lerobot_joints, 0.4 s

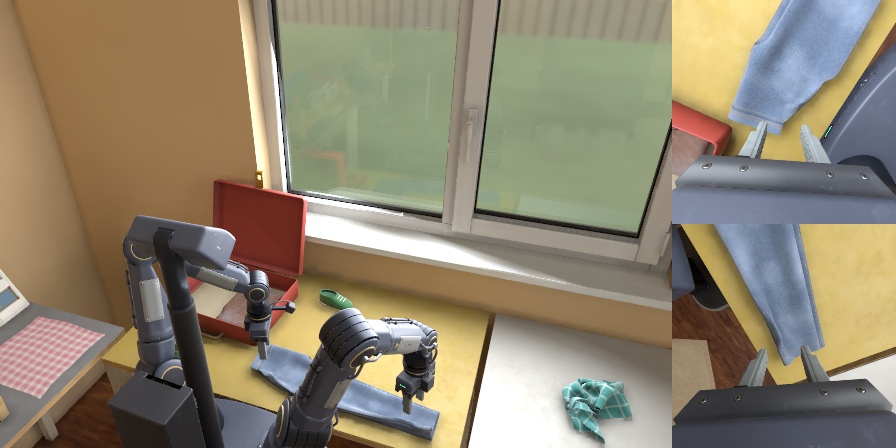R joints -27 -2 -57 119 -23 55 -90, 289 -399 99, -1 1 -100, 95 -30 -1, 47. L joints -18 20 21 120 -26 57 -12, 312 54 106, -1 -1 -100, -93 -37 1, 47. Torso joints 419. Base. Camera -674 -630 1245, 78 35 -52, 39 -92 -3
{"right_j1.pos": -27.1, "right_j2.pos": -2.3, "right_j3.pos": -57.3, "right_j4.pos": 118.7, "right_j5.pos": -23.5, "right_j6.pos": 55.0, "right_j7.pos": -90.3, "right_grip.pos": 43, "left_j1.pos": -17.9, "left_j2.pos": 20.3, "left_j3.pos": 21.1, "left_j4.pos": 120.5, "left_j5.pos": -26.4, "left_j6.pos": 56.6, "left_j7.pos": -11.7, "left_grip.pos": 43, "t1.pos": 418.7, "forward.pos": 0.0, "left.pos": 0.0, "turn_left.pos": 0.0}

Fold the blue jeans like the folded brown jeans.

{"right_j1.pos": -24.6, "right_j2.pos": 1.7, "right_j3.pos": -59.0, "right_j4.pos": 117.0, "right_j5.pos": -18.2, "right_j6.pos": 52.9, "right_j7.pos": -81.6, "right_grip.pos": 43, "left_j1.pos": -18.0, "left_j2.pos": 19.6, "left_j3.pos": 17.7, "left_j4.pos": 120.3, "left_j5.pos": -25.6, "left_j6.pos": 55.4, "left_j7.pos": -1.3, "left_grip.pos": 43, "t1.pos": 418.7, "forward.pos": 0.1, "left.pos": 0.0, "turn_left.pos": 0.0}
